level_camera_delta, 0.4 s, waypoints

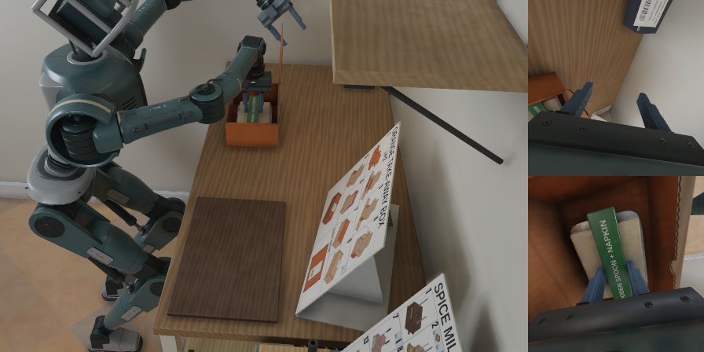R -26 906 1441, 0 100 0, -100 0 3, 36. L 102 756 1660, 63 66 -40, 72 -70 -2, 75. Base. Camera 968, 1 63 77, 100 -1 0

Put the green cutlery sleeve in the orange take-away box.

R500502499500500500513 L500500500 B500500500
